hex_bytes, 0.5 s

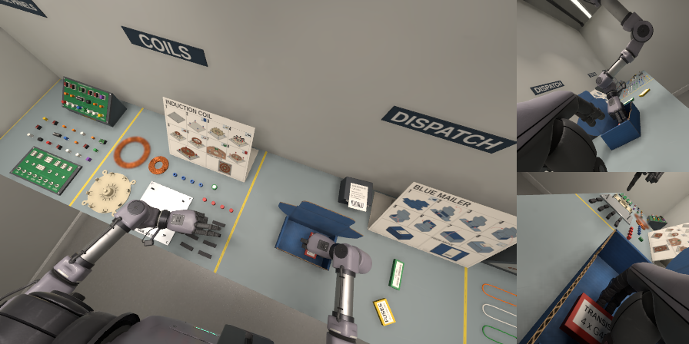R 229 908 8, 3 100 8, -92 0 38, 47, tips 15 11 124, 23 72 126, 5 73 125, -12 43 56, -28 40 51. L -195 765 63, 56 83 -7, -82 56 9, 96, tips 15 12 123, 26 -105 124, 5 -106 125, -11 -40 66, -27 -37 60. Base. Camera 1788, 0 93 36, 100 0 0

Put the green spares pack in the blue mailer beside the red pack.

80080080080080080058B7FE7CA80180F8A17F68008878038007DC8688067E3856800800800800800800000800800800800800800800800800800800800800800800800800800
